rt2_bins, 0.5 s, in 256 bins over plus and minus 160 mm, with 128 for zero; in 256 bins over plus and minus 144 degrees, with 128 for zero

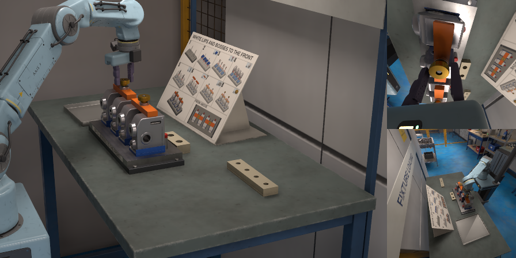R 566 431 187, 0 1 -100, 93 36 1, 42. Base. Camera -62 -1403 707, 40 86 -33, 91 -42 0

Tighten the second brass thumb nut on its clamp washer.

0 116 136 127 128 128 182 107 128 128 128
